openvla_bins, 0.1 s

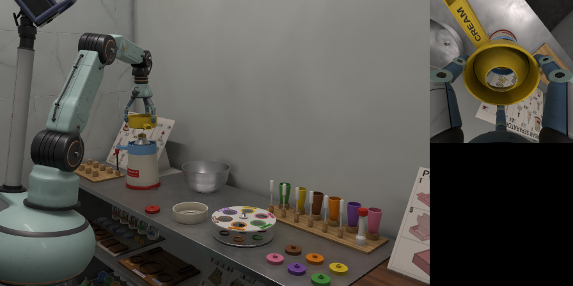R -313 -107 1792, -1 98 20, -79 -13 60, 118, tips 0 -67 148, 58 33 148, -59 33 148. Base. Camera 567, 1 -98 -20

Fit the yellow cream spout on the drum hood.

127 131 129 128 125 127 185 128 128 128 128 128 128 128 128 128 128 128 128
